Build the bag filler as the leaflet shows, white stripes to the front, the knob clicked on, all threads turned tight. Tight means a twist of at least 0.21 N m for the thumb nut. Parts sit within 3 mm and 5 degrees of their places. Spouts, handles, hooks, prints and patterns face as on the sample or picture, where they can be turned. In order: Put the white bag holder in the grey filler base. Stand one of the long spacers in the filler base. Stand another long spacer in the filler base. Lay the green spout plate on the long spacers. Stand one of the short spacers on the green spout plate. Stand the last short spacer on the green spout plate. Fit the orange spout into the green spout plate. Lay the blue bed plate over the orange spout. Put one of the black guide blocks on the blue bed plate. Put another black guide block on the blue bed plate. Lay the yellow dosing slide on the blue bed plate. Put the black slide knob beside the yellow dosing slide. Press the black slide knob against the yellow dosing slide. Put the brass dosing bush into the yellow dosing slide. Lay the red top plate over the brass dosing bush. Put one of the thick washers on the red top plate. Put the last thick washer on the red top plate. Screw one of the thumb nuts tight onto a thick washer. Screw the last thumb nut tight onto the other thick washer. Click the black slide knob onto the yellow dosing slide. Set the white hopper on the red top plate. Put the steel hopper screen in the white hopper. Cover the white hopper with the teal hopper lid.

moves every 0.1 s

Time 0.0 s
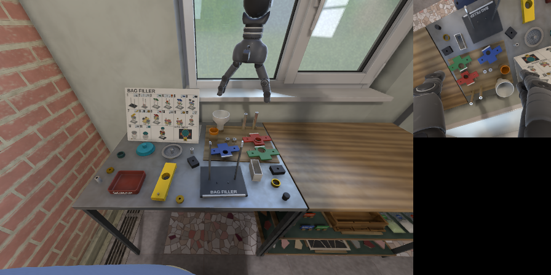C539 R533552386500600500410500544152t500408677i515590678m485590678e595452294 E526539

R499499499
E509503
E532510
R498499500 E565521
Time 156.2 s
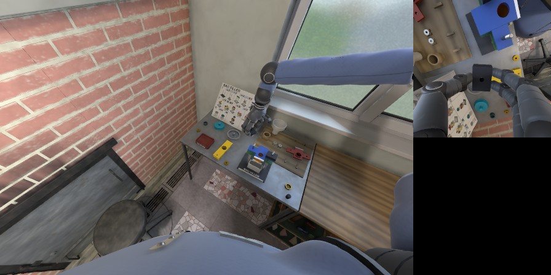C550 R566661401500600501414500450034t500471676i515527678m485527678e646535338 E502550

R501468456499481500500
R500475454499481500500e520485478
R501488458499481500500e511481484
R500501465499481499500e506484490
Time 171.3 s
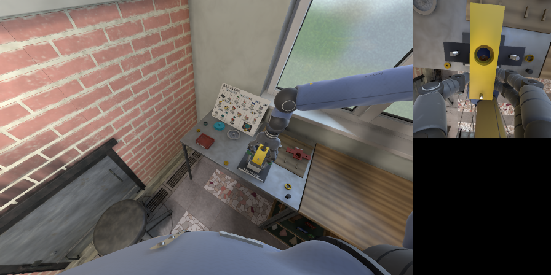C550 R571667359501600501583500445046t500466676i515534678m485534678e659531324 E502550

hold
R500498499
R499495499
R499494499
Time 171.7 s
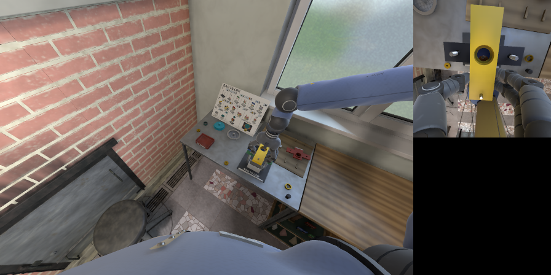C550 R571666359501600501583500445046t500466676i515534678m485534678e659531324 E502550

R499493499
hold
hold
hold
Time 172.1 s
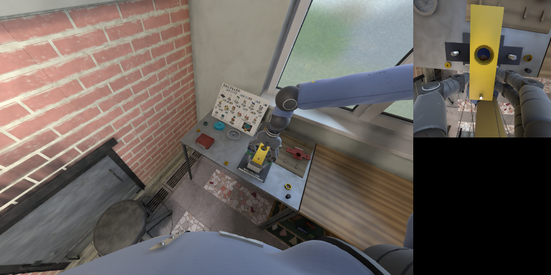C550 R571665359501600501583500445046t500466676i515534678m485534678e659530324 E502550

hold
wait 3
R498500499
R498502499
R499504499
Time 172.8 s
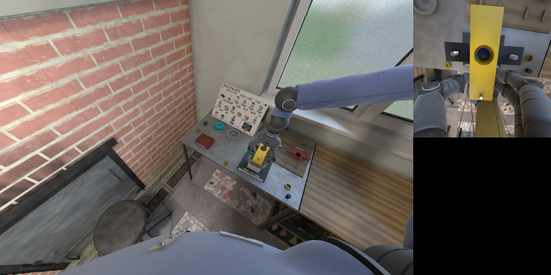C550 R571666359501600501583500445046t500466676i515534678m485534678e659530324 E502550

R499504499
hold
hold
R500500499
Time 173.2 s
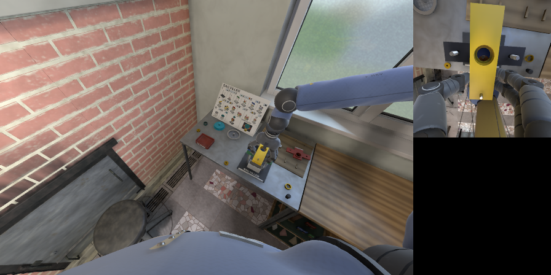C550 R571667359501600501583500445046t500466676i515534678m485534678e659531324 E502550

hold
R499500499499500499500
R499498499
R499495499
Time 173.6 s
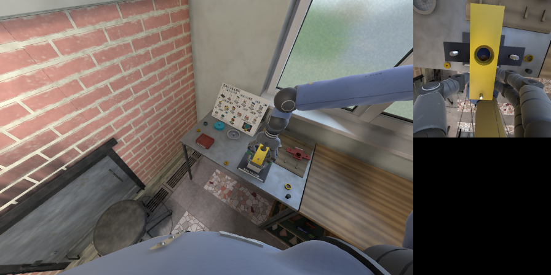C550 R571666359502600501583499445046t500466676i515534678m485534678e659531325 E502550

R500494499
R499493499500500500500
Re502497497
hold
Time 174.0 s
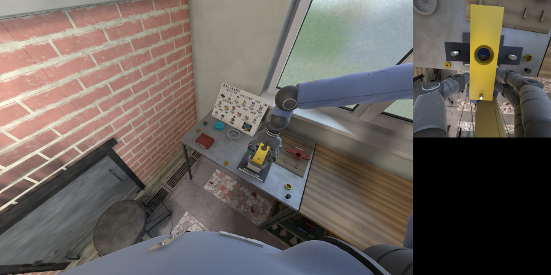C550 R571665359501600501583499445046t500466676i515534678m485534678e659529324 E502550

hold
R499498499
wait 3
R499499498
R500500498
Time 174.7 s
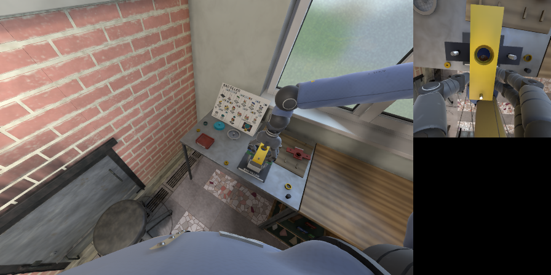C550 R571665359502600501583499445046t500466676i515534678m485534678e659529324 E502550

R500502499
R499502499
R499502499
R499502499
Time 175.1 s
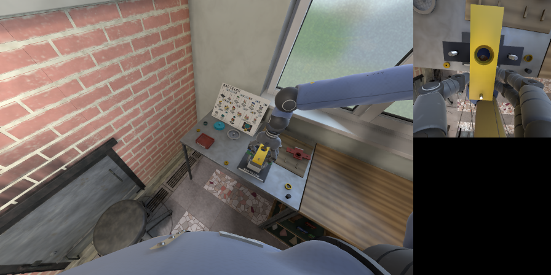C550 R572666359502600501583499445046t500466676i515534678m485534678e659530324 E502550

hold
hold
hold
R499503499
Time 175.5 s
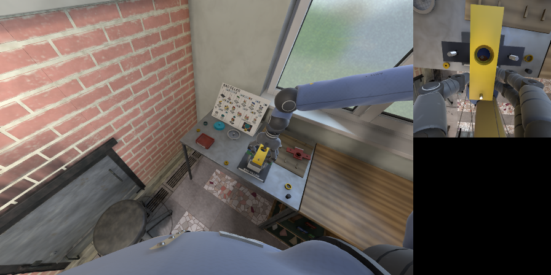C550 R572667359501600501583499445046t500466676i515534678m485534678e659531324 E502550

R499508499
R499509499
R499506499e505512497
R499502499
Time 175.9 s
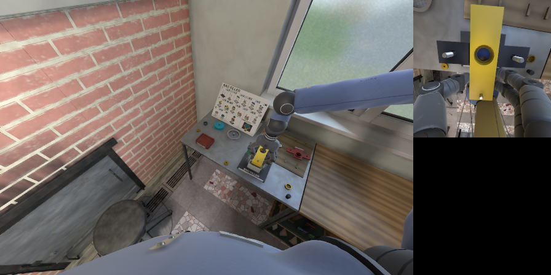C550 R572671359502600500583499445046t500466676i515534678m485534678e659534325 E502550

hold
hold
R498499498t500520494i500482495m500483495
Rt500507499i500494499m500494499
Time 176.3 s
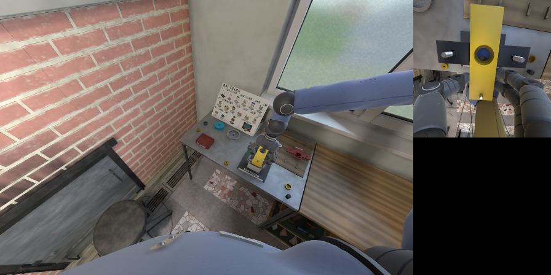C550 R572671359502600501583499445046t500465676i515534678m485534678e659535325 E502550

Rt500499500i500501500m500501500
Rt500498500i500502500m500502500
Rt500497500i500503500m500503500
Rt500497500i500504500m500504500
Rt500497500
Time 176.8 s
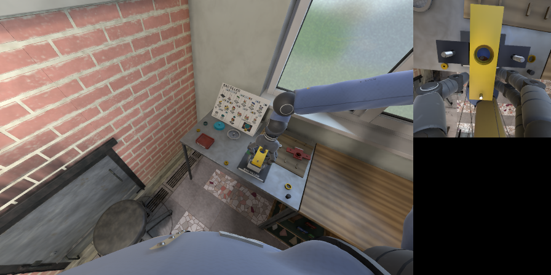C550 R572671358502600501583499445053t500462676i515537678m485537678e659535325 E502550

Ri500503500
hold
Rt500499500m500501500
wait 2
R499491499
R500483499t500504500i500495500m500496500
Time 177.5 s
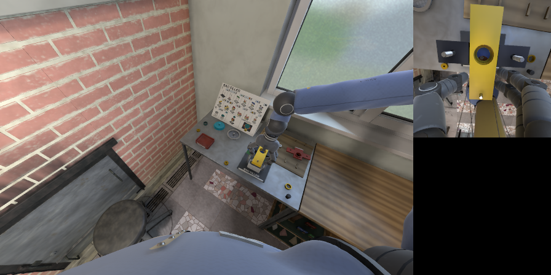C550 R572670358502600501583499445058t500459676i515540678m485539678e659534324 E502550

R503473496500503500500t500512500i500488500m500488500
R509468490500507500500i500488500m500488500
R523476478500511500500t500507500i500493500m500493500
R535490468500513500500t500506499i500494499m500495499e536503451
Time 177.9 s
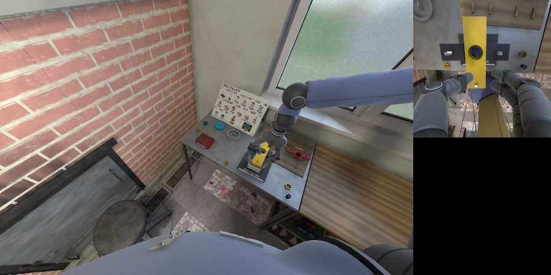C550 R577660354501600501578500438036t500470676i515529678m485529678e666530315 E502550

R542504463500513500500t500503500i500496500m500497500e537511445
R542511463500511500500t500506499i500494499m500494499e535517443
R540517464499510500500t500515495i500488496m500487496e532520443
R538519466499510500500t500502500i500497500m500498500
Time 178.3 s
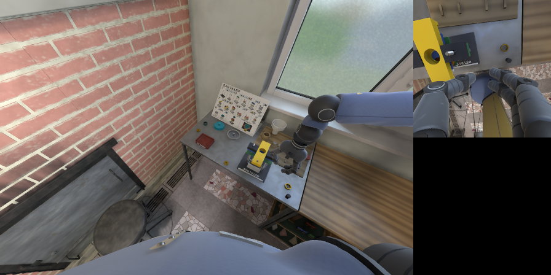C550 R594664339500600501566500425022t500478675i515522677m485522677e680537292 E502550

R536525467500511500500t500496502i500503501m500502501
R534529469500511500500
R532536471500512499500m500503501
R527541476500512499500
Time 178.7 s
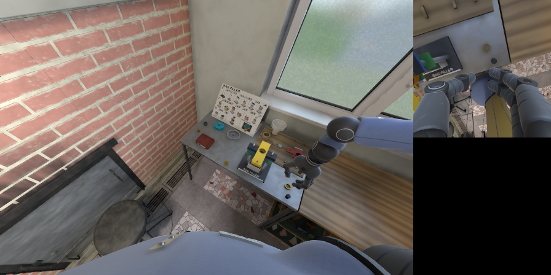C550 R609677327500600500553500415027t500474677i515524678m485524678e688547271 E502550

R520547481500511500500
R514549487500511500500e502515492
R508547492501510500500e499510504
R504541496501508500500e499510508
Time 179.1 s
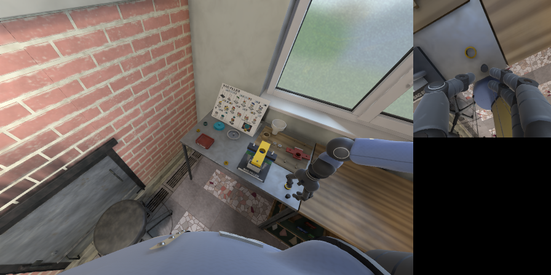C550 R616698321500600500539499408028t500474677i515524678m485524678e689553268 E502550

R501528498501505500500e499513503
R499518498500504500500e501513499
R498508498
hold
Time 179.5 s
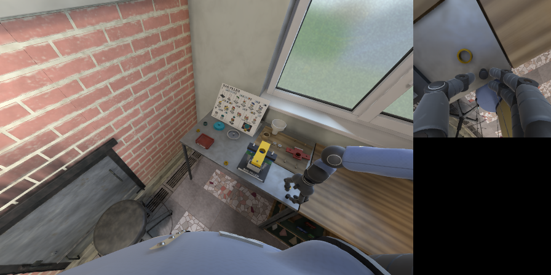C550 R616708320500600499533499406028t500474677i515524678m485524678e688557270 E502550

hold
hold
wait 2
R498502499
R498507499t500501500e501506499
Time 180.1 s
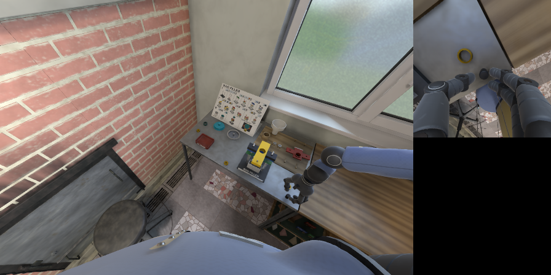C550 R616708320500600500533500406028t500474677i515524678m485524678e688557271 E502550

R498511499t500505498i500497499m500497499e501509499
R498511499t500501500i500500501m500500501e501509499
R498509499t500505498i500497499m500497499e499509500
R498508500t500499501i500500501m500500501e501509497
